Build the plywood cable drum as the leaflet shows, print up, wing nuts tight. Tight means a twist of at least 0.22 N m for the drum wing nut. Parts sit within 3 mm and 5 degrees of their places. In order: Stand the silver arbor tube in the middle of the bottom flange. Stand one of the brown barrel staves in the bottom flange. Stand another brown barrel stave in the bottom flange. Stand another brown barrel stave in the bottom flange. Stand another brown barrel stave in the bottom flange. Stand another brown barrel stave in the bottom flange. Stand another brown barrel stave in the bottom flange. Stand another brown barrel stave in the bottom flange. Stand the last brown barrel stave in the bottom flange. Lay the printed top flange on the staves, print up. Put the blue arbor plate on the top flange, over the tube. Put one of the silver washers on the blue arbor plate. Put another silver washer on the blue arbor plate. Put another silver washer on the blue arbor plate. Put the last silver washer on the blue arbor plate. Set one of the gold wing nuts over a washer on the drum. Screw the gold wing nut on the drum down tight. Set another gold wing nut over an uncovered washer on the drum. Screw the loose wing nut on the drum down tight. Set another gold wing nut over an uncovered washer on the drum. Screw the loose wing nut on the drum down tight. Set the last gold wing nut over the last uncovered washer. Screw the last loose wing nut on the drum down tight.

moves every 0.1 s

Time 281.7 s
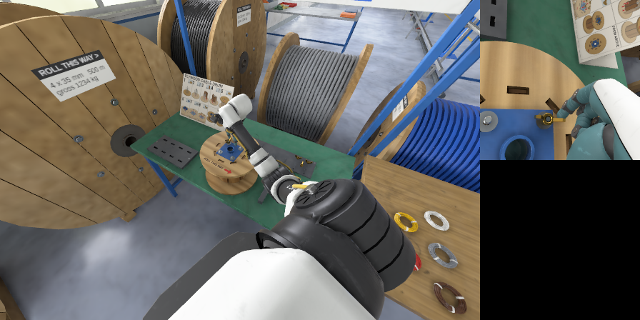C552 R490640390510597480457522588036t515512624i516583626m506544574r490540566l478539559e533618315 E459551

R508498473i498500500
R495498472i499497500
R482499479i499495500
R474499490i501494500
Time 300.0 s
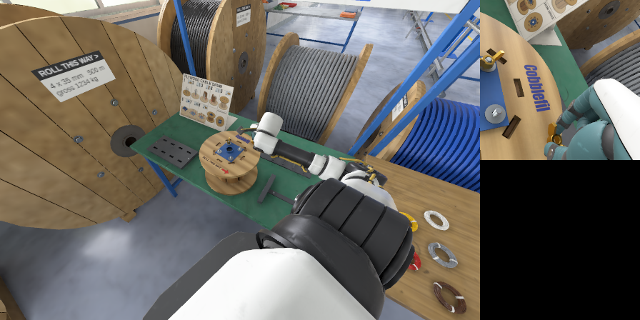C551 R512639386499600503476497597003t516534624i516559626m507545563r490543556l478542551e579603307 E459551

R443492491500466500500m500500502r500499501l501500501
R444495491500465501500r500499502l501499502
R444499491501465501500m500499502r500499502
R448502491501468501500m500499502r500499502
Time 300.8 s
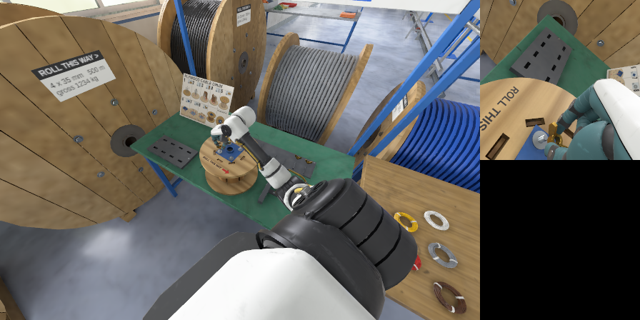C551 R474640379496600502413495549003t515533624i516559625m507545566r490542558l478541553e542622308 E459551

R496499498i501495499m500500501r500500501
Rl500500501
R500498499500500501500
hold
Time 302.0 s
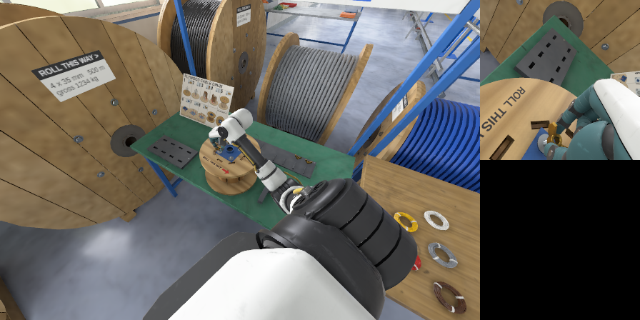C551 R473642379498600505411496546004t516533624i516559626m507545566r490542559l478541554e539624307 E459551

R499502499
R500503499
R500503499
R500502499
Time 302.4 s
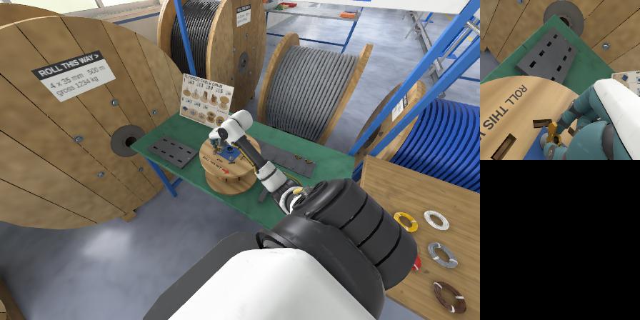C551 R473643379498600505411496546004t516533624i516559626m507545566r490542559l478541554e539624306 E459551

R499501499
hold
Rt500508498i500493498
Rt500509498i501492498m500500499r500500499l501500499
Rt500510497i501491497m500500498r500501498l501500498
Rt501511497i502490497m500500497l500501498
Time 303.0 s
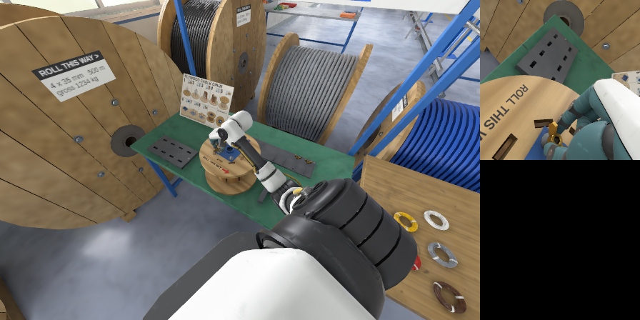C551 R473644379498600505411496546003t516533624i516558626m507545566r490542558l479541553e538624306 E459551

Rt501506498i501495498m500500499l500500499
Rt500499500i500501500m500500502r500499501l500500501
Rt500498500i499503500m500500502
Rt500496500i499504500
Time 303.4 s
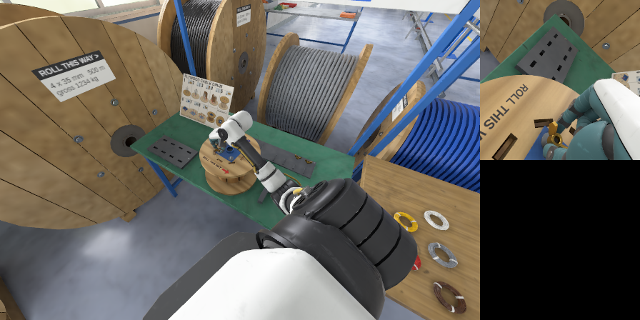C551 R473644379498600505411496546006t516531624i516560626m507545566r490542558l478541553e538624306 E459551

Rt500490500i499512500m500500502r500500502l500500502
Rt499478500i499522500m499501503r500498503l500500503
Rt499484500i500518500m499501504r500497504l500498505
Rm500500502r500498503l501498503
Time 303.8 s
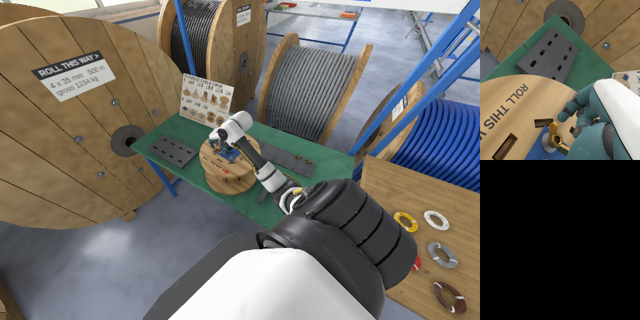C551 R473644379498600505411496546035t515513624i515581626m506545570r490539562l478540557e538624306 E459551

Rm500499504r500500502l501499503
Rm500498504r500500502
Rr500500502
Rr500500502
R500498499m500500501r500501501
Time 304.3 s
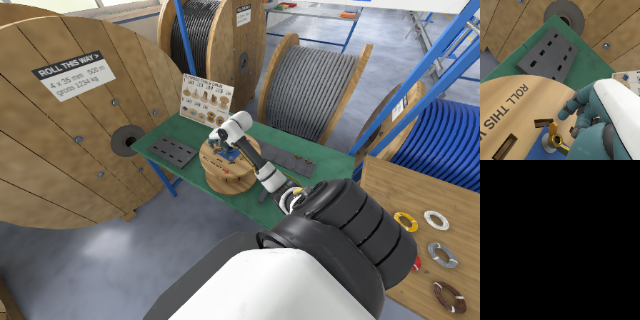C551 R473644379498600505411496546035t515512624i515582626m506543574r490539565l479540559e538624306 E459551

R500497499r500501501
R500494499
R500489499
R502485499498501496500
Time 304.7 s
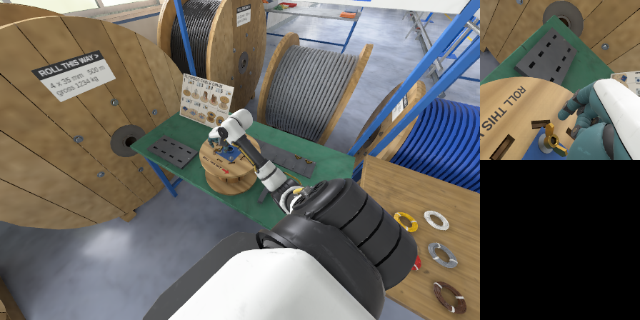C551 R473641379499600505411497546036t515512624i515582626m506543574r490540566l479540559e539624307 E459551

R507482500493502490500
R510484501490502486500
R511488502489502485500
R508493501492501489500
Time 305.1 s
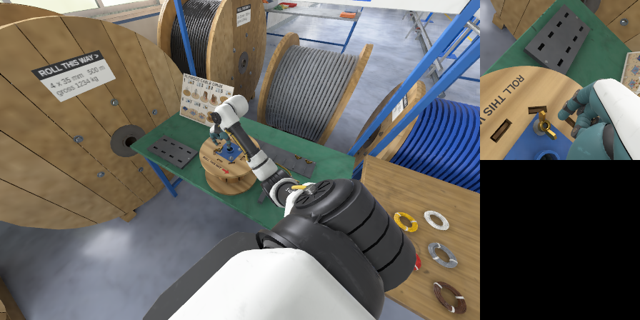C551 R478636379517598491414519548036t515512624i515582626m506543574r490540566l479540559e530620313 E459551

hold
R501498498499500498500
hold
hold
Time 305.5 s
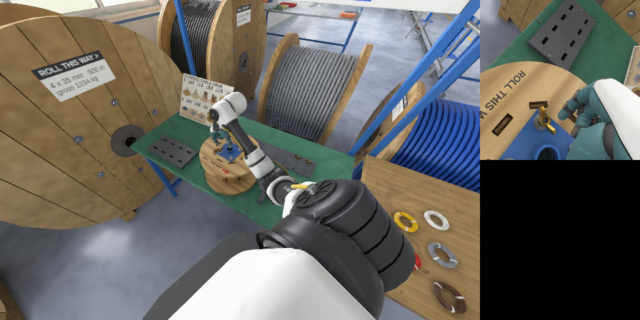C551 R479636379520597489415523548036t515512624i515582626m506543574r490540566l479540559e527619315 E459551

hold
R499504499
R499508498
R500509498
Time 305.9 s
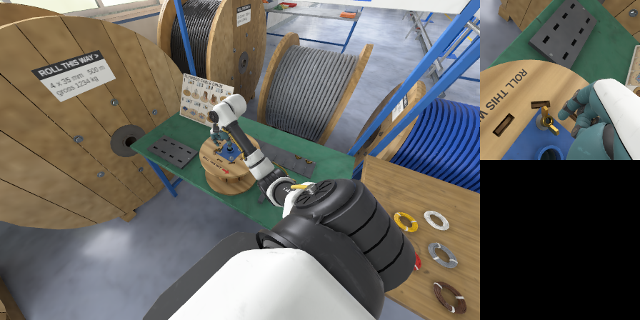C551 R478638379520597489415523548036t515512624i515582626m506543574r490540566l479540559e527619314 E459551

R502506499
R510502500
R519499500
R521498491
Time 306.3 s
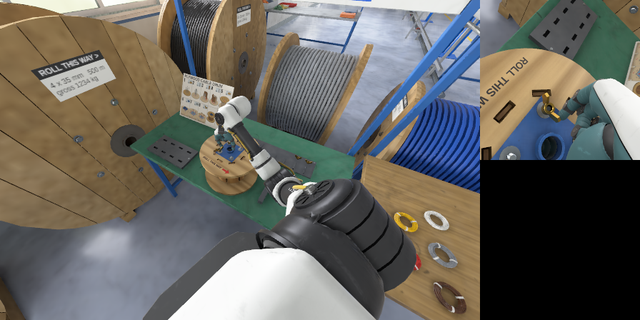C551 R484640379520597489415523548036t515512624i515582626m506543574r490540566l479540559e533619314 E459551

R515498480500500501500
R503499474i500497500
R491499475
R479499483i501496500
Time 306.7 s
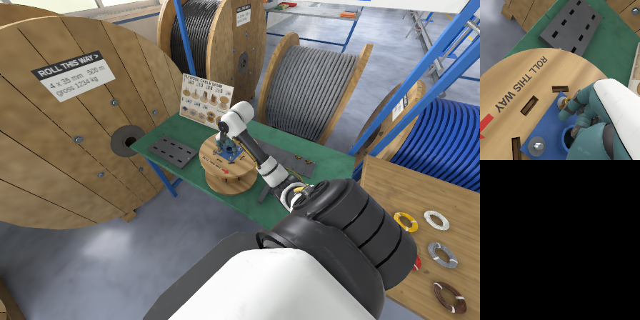C551 R483640370519598489415522548035t515512624i514580626m506543574r490540566l479540559e539622309 E459551

R473499494i501498499
R474499508
R481499519i501503500
R495499525
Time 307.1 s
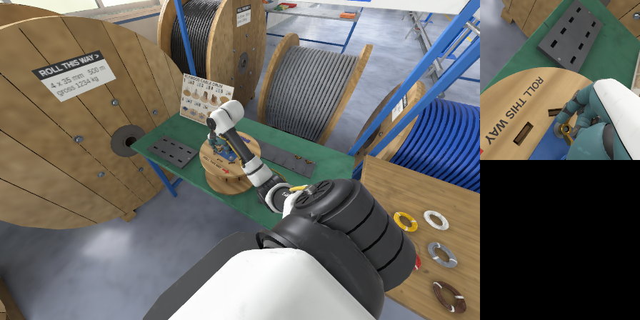C551 R476640375519597489415522547033t515512624i516577625m506543574r490540566l479540559e526622310 E459551

R509499524i500506501
R520498515i499506500
R526498504
R524499490i498501500
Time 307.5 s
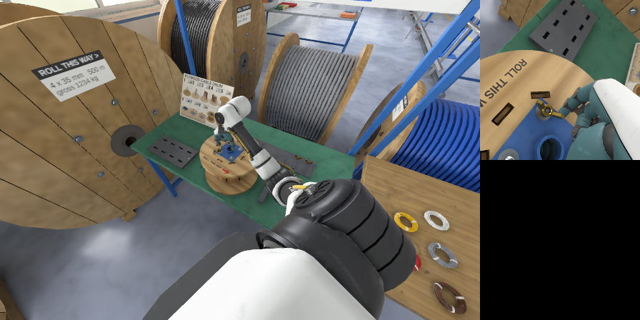C551 R484640380519598489415522547037t515512624i516586625m506543574r490540566l479540559e533619314 E459551

R518499479i499498500
R504498473i499496500
R491498473i500494500
R479499482i501493500
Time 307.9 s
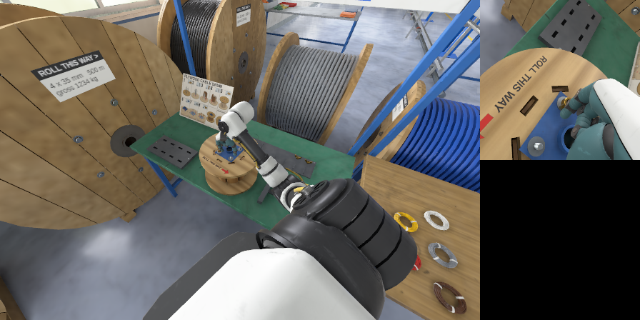C551 R483640370519598489415522548036t515512624i513583625m506543574r490540566l479540559e539622309 E459551

R473499493i502494501
R475499507
R481499518i501502501
R495499525i501504500
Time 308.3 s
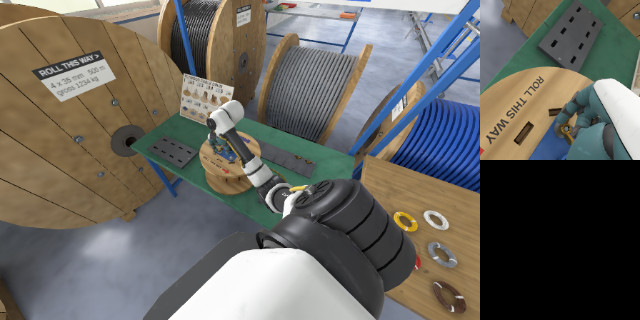C551 R476640375519597489415522547033t515512624i516576626m506543574r490540566l479540559e526623310 E459551

R508499524i500506500
R520499516i499506500
R526499505i498505500
R524499490
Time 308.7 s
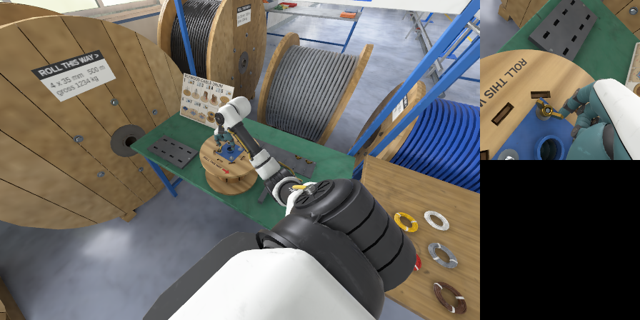C551 R483640380519598489415522547037t515512624i515585626m506543574r490540566l479540559e533619314 E459551

R518498479
R505498473i500496500
R492498473i500495500
R479499482i501494500
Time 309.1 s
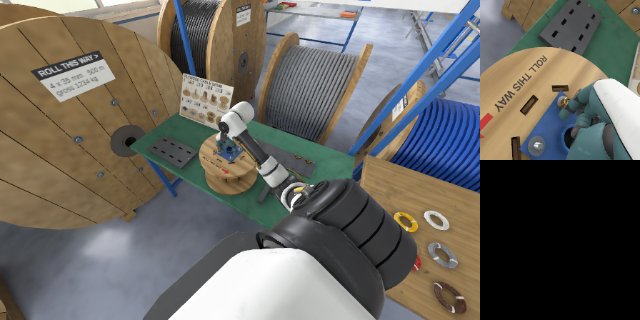C551 R484640370519598489415522548036t515512624i514582625m506543574r490540566l479540559e539622309 E459551

R473499493i502495500
R474499507
R481499518i501502500
R495499524i500504500
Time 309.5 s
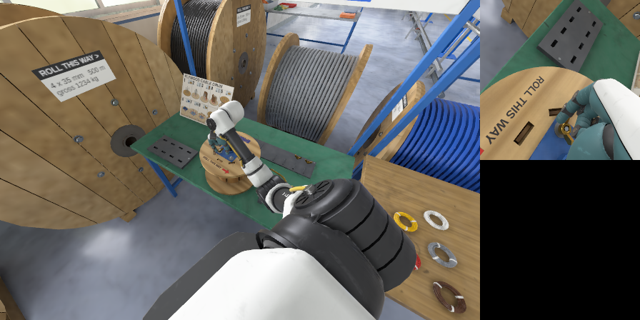C551 R476640375519597489415522548033t515512624i516576625m506543574r490540566l479540559e526623310 E459551

R508499524i499506500
R519499516i499506500
R525499505i498505500
R524499491
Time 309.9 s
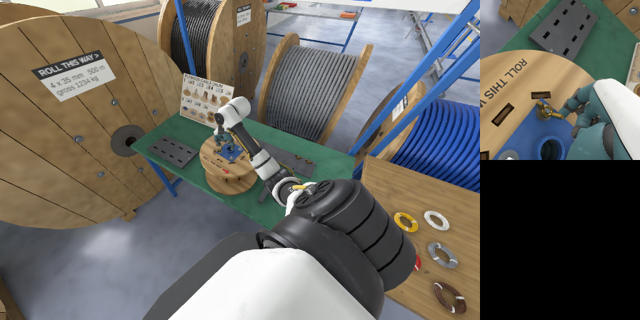C551 R483641380519598489415522547037t515512624i515585625m506543574r490540566l479540559e533619314 E459551

R518498479
R505498473i500496500
R493499473i501494500
R481499482i501494500
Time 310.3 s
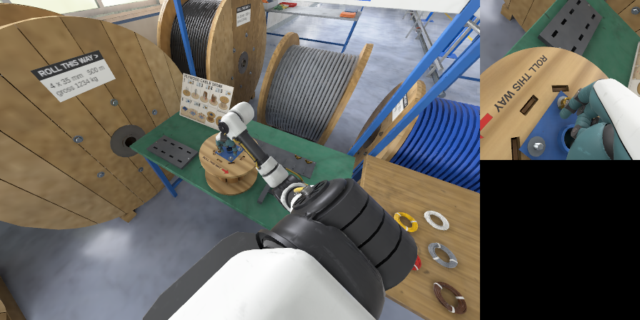C551 R484641370519598489415522548036t515512624i514582625m506543574r490540566l479540559e539622309 E459551

R474499492i502494500
R474499506
R481499518i501502500
R494499524i500504501
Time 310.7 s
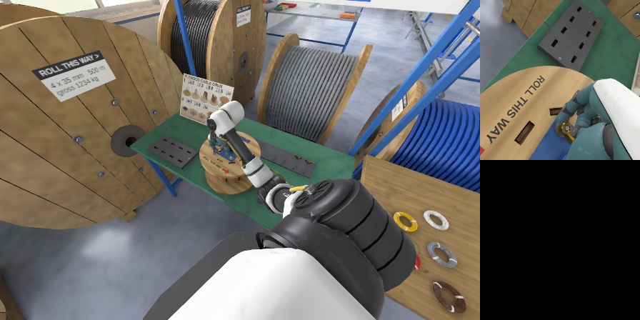C551 R476641375519597489415522548033t515512624i516576625m506543574r490540566l479540559e527623310 E459551

R507499524i500506501
R519499516i499506500
R525499506i499505500
R522499491i499501500
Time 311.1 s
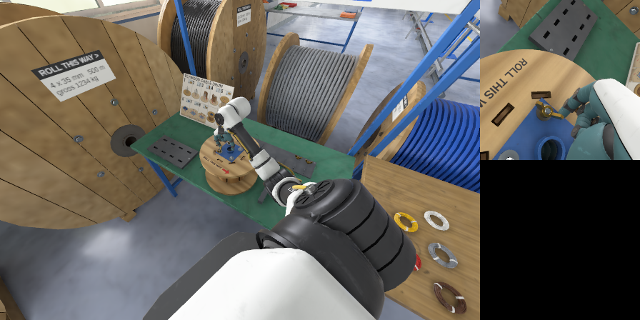C551 R483641380519598489415522547037t515512624i516586625m506543574r490540566l479540559e533619314 E459551

R515498481i499498500
R507498483i499496500
Ri500495500
R499498499i501494500
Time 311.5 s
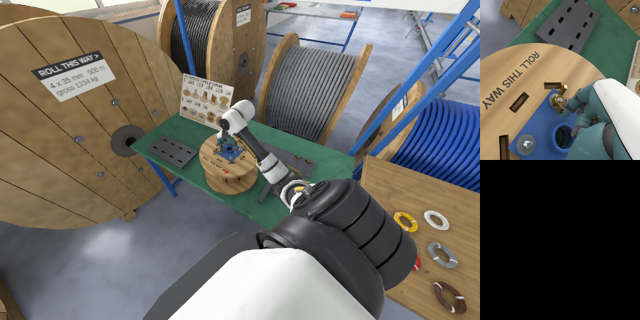C551 R485641375519598489415522548037t515512624i514585625m506543574r490540566l479540559e539620311 E459551

R498498503i501493500
Ri501494500
hold
R500498499i500501500
hold
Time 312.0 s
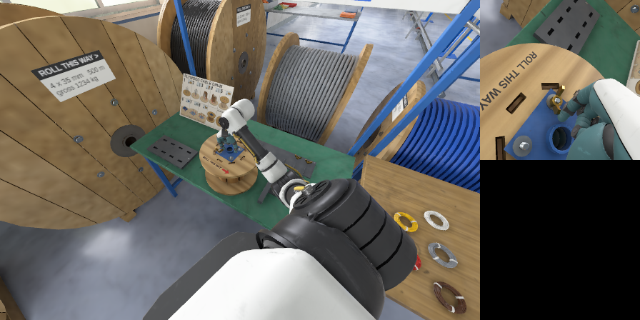C551 R485641376519598489415522548035t515512624i515580625m506543574r490540566l479540559e538620312 E459551

R500498499i500502500
hold
R500497499t500506500i500494500
R499493499t500512500i500488500
R498489499501497500500t500512500i500488500
R494488500503486501500t500511500i501488500
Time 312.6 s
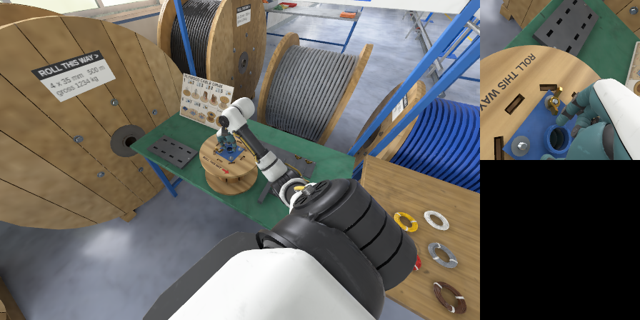C551 R485639376519598490414522546020t515522624i515571625m506543574r490540566l479540559e538619313 E459551

R490491500505473502500t500509500i500495500
R486496500507462504500t500503500i500495500
R483500500508455506500t500503500
R483501500507453508500t500508498i501490498m500500499r500500499
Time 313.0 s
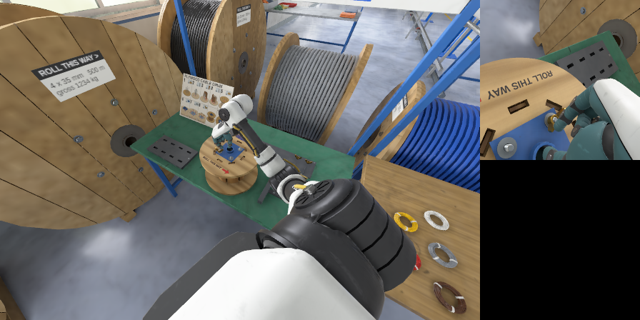C551 R480637378515599508401515500010t515529624i515564626m506543574r490540566l479540559e536617316 E459551

R484501501505454509500t500502500i500499500m500501500r499500500
R487500501504462508500t500509498i501491498m500500499r500500499
R491500500502472506500t500497501i500504501m500500501r500500501
R495499499501484504500
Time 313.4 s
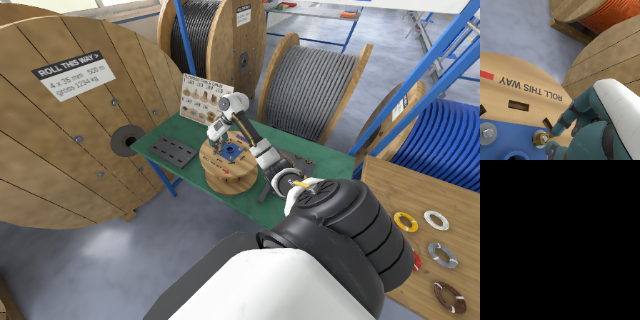C551 R474638378497599517414506449000t515536623i516557624m506544574r490540565l479540559e531613320 E459551

hold
Ri499502500
hold
hold
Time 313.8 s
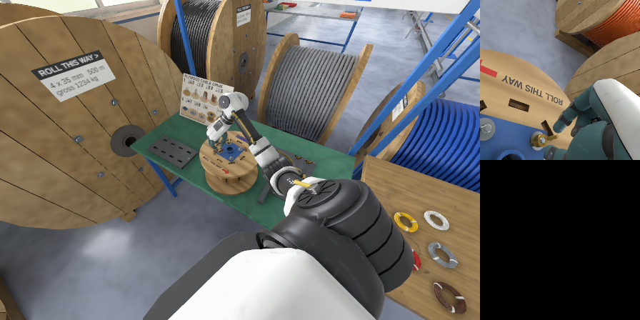C551 R473638379494598517417504444007t515531625i515562625m506544575r490540566l479540559e530613321 E459551

hold
R499501499500500499500
R500504499
R500509499500501499500
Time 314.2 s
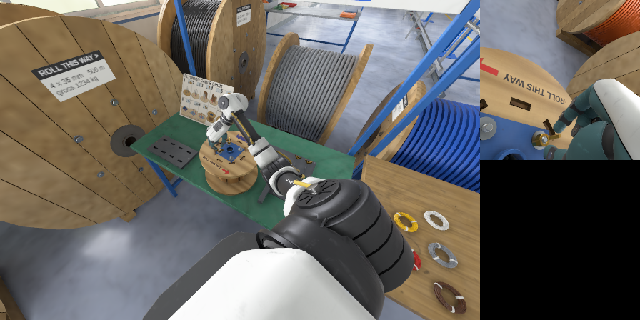C551 R473640379495599516417505444007t515531625i515562625m506544575r490540566l479540559e530613321 E459551

R500511498500505500500
R500509498500517503500
R501505499500529505500
R501502499499539507500
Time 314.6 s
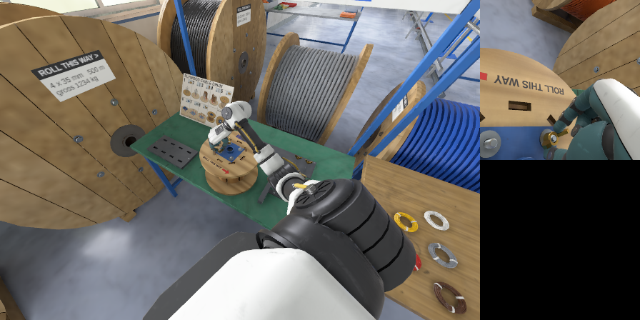C551 R473644379496598517404501472008t515530625i515563625m506544575r490540566l479540559e536616317 E459551

R500499499498545508500
R500498499498547508500
R499499499498548508500
R499499499498548508500t501501500
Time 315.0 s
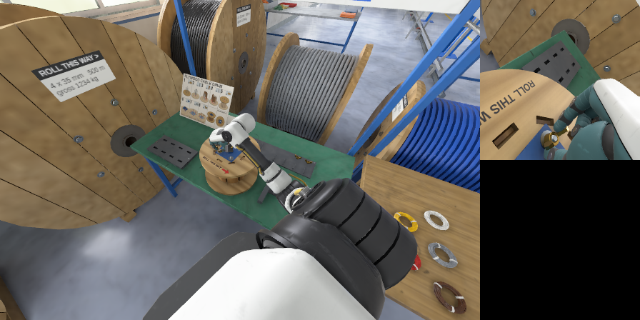C551 R473644379496599516408490539008t514530625i515563625m506544575r490540566l479540559e543624305 E459551

R499498499499548508500i500499500
R499498499499548508500
R499499500499548508500
R500499500498548508500t504502499
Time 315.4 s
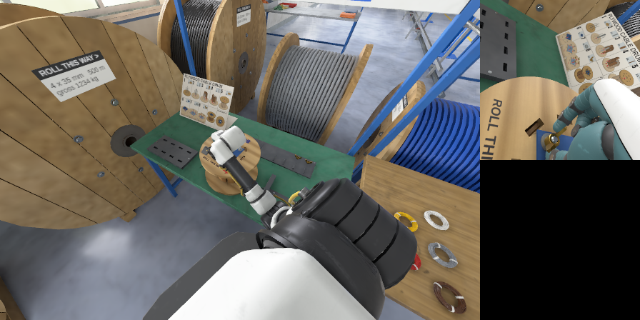C551 R473644379494598517456483588009t511529625i516563626m506544575r490540566l479540559e530632291 E459551

R500499500498548507500i499499500
R500498500498547507500t507503500
R500498499498544506500t508503500
R500498499499534505500t510504500
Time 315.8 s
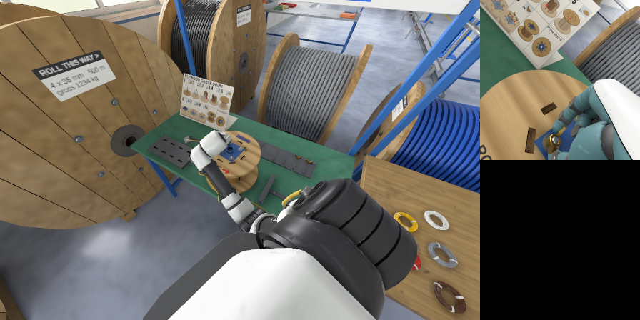C551 R473644379495599516518485597009t508529624i516563626m506544575r490540566l479540559e512632284 E459551

R500498499500524503500t512504500i498499500
R501498499500513501500t515505500
Rt516505499i497499499
Rt517506499
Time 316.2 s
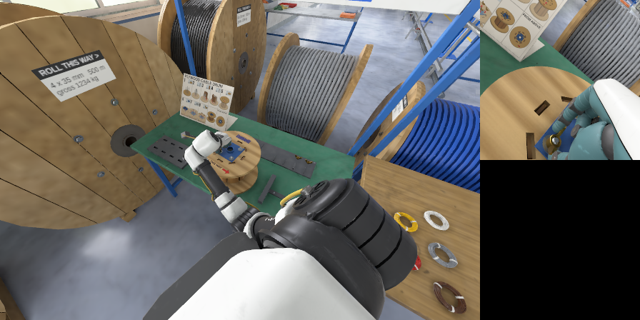C551 R473644379496598517532485593009t508529624i516563626m506544575r490540566l479540559e507631285 E459551

Rt518506499
Rt519507499
R501498498500498500500t520501499i497506499
R501498498500494499500t521501499i497507499
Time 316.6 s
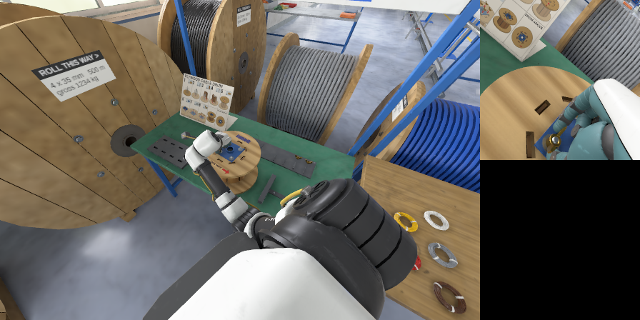C551 R473644379496599517529485595010t511529624i516564625m506544575r490540566l479540559e507631284 E459551

R500497499501487498500t521500498i497507499
R500496500501479497500t520500499i496508500
R500492500502476497500t519499499
R499488500502476497500i497506501
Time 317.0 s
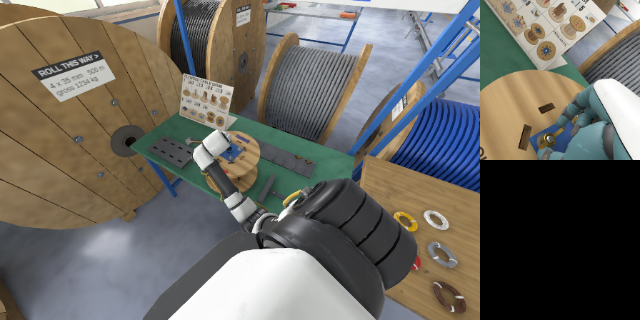C551 R474643379496598517499483599017t524525624i514571625m506544575r490540566l479540559e513633285 E459551

R501485500501482497500t500506499i501496500m500500499r500500499
R507484502500491498500t493517496i503484497m500500497r500500497l500500498
R520487504499499499500t493528491i505472491
R534491507499504500500t496525490i504474490m500500497r500500497l500500497
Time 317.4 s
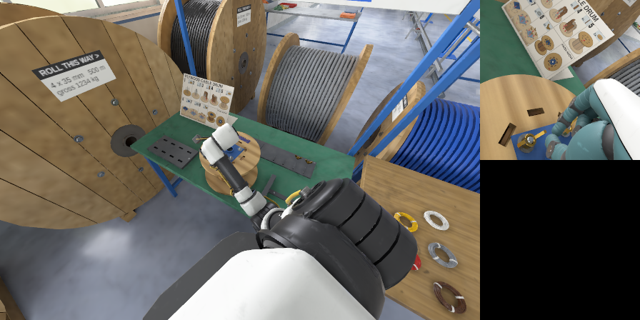C551 R480638381497599516488484598000t520543619i518553621m506544572r490540564l479540557e522632290 E459551

R547496509498507500500t495485504i498512504m500500502r500500502l500500502
R553499511498508500500r500500502l500500502
R556501512498508500500
R557502513498508499500r500500501l500500501
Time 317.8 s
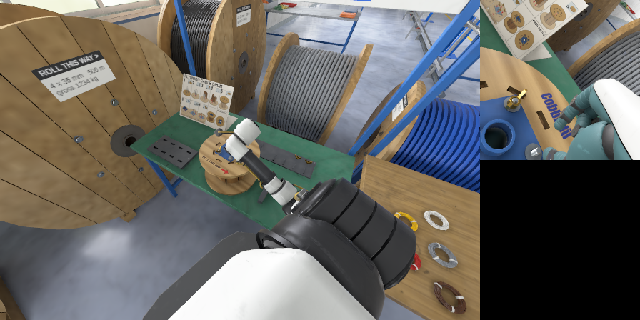C551 R502638386498599514499486599013t515527624i515567626m507544574r490540565l478540559e547627297 E459551

R557505513497509499500
R555509513497509500500
R554514513498509500500
R552518513498509500500
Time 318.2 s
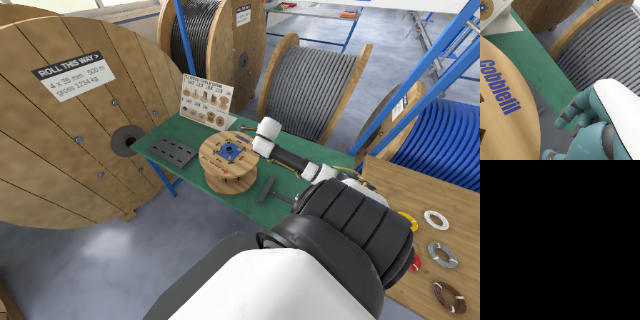C551 R526644392500600510512490599015t515526624i515568626m507544574r490540566l478540559e577608304 E459551

R551523513498509500500
R549526512498508500500
R549529511498508500500
R549530511498508500500
